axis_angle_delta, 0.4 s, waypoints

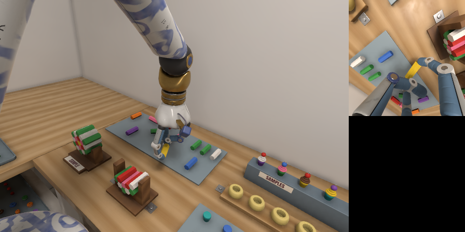R 484 -38 900, 1 -1 -100, -29 96 -1, 51, tips 0 29 102, 31 17 147, -31 17 147. Base. Camera 81 -240 1252, 79 39 -48, 47 -88 7

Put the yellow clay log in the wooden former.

position: -10.7 1.8 1.5; rotation: 0.01 0.01 -1.00 24.7; gripper: 3.6; index: -0.7 -0.1 -0.1; middle: 0.7 -0.1 -0.1
base: 0.0 0.0 0.0
